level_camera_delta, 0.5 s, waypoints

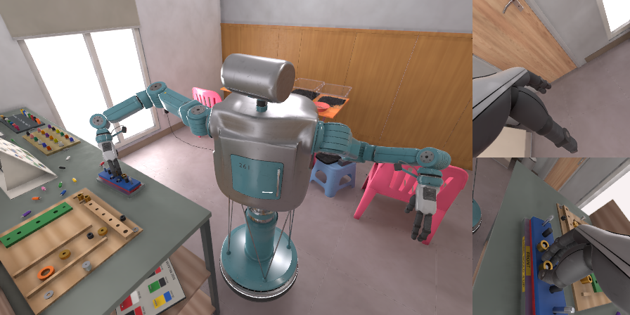R -537 621 826, -1 100 -2, 42 -2 -91, 16, tips 15 30 125, 25 60 125, 6 62 126. L 579 627 527, 0 100 0, 33 0 95, 96, tips 15 12 123, 21 -106 124, 4 -106 125. Base. Camera 676, -1 56 83, 100 1 0

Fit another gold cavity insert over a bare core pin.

R489469486500504500520t500490500i500512500m500510499 B500500500
